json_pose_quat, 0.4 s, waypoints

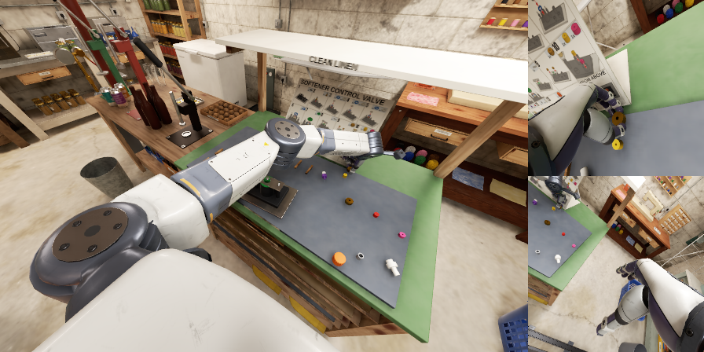R 290 -346 1195, 0 0 -100, 100 0 0, 96, tips 15 -12 123, 21 106 124, 4 106 125, -13 107 122, -28 104 102. L 770 74 870, 0 0 -100, -94 -34 0, 18, tips 16 -30 124, 24 -62 125, 6 -63 125, -10 -40 64, -21 -39 57. Base. Head 37 47. Camera 113 48 1403, 54 41 -73, 60 -80 0
{"right": {"position": [0.290, -0.346, 1.195], "rotation": [0.000, 0.707, 0.707, 0.000], "gripper": 0.096, "thumb": [0.015, -0.012, 0.123], "index": [0.021, 0.106, 0.124], "middle": [0.004, 0.106, 0.125], "ring": [-0.013, 0.107, 0.122], "little": [-0.028, 0.104, 0.102]}, "left": {"position": [0.770, 0.074, 0.870], "rotation": [0.001, 0.819, -0.574, 0.001], "gripper": 0.018, "thumb": [0.016, -0.030, 0.124], "index": [0.024, -0.062, 0.125], "middle": [0.006, -0.063, 0.125], "ring": [-0.010, -0.040, 0.064], "little": [-0.021, -0.039, 0.057]}, "base": [0.000, 0.000, 0.000], "head": [0.646, 0.820]}

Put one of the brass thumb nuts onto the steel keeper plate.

{"left": {"position": [0.757, 0.082, 0.900], "rotation": [0.001, 0.820, -0.572, 0.001], "gripper": 0.003, "thumb": [0.017, -0.049, 0.117], "index": [0.022, -0.053, 0.122], "middle": [0.005, -0.054, 0.121], "ring": [-0.010, -0.040, 0.060], "little": [-0.021, -0.039, 0.054]}, "head": [0.645, 0.820]}
